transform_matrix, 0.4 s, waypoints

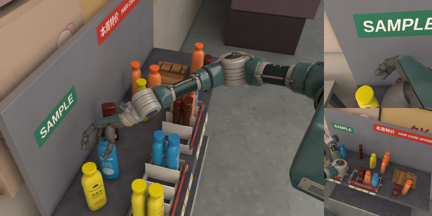R 635 200 259, -4 64 -77, 100 6 0, 64, tips 15 7 124, 24 86 126, 7 86 125, -10 40 66, -22 39 59. Base. Camera 119 600 975, 42 -63 -65, -83 -56 1
matrix: -0.048 0.998 -0.041 0.635 0.767 0.063 0.638 0.200 0.640 -0.001 -0.769 0.259; gripper: 0.064; thumb: 0.015 0.007 0.124; index: 0.024 0.086 0.126; middle: 0.007 0.086 0.125; ring: -0.010 0.040 0.066; little: -0.022 0.039 0.059
base: 0.000 0.000 0.000

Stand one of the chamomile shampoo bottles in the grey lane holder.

matrix: -0.068 0.996 -0.058 0.636 0.771 0.089 0.631 0.214 0.633 -0.002 -0.774 0.260; index: 0.024 0.087 0.126; little: -0.021 0.040 0.059
base: 0.000 0.000 -0.001
